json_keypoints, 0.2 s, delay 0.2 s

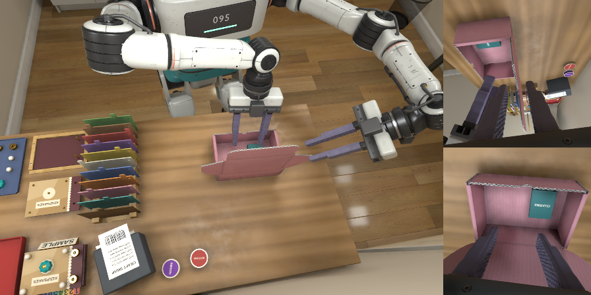R 451 -17 136, 32 -11 -94, 30 95 -1, 64. L 561 106 213, -19 -72 -67, 97 -22 -3, 30. Base. Camera 709 -229 791, -36 19 -91, 34 94 6
{"right": {"points": [412.7, -3.9, 248.5, 438.9, -56.7, 135.9, 464.0, 23.0, 135.4]}, "left": {"points": [583.4, 192.6, 292.9, 585.6, 100.4, 212.1, 536.5, 111.6, 213.6]}, "base": [0.0, 0.0, 0.000]}

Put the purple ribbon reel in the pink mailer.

{"right": {"points": [388.1, -90.3, 262.3, 408.9, -151.8, 153.1, 447.5, -77.7, 150.7]}, "left": {"points": [583.2, 192.1, 292.9, 585.5, 100.0, 212.0, 536.4, 111.3, 213.5]}}
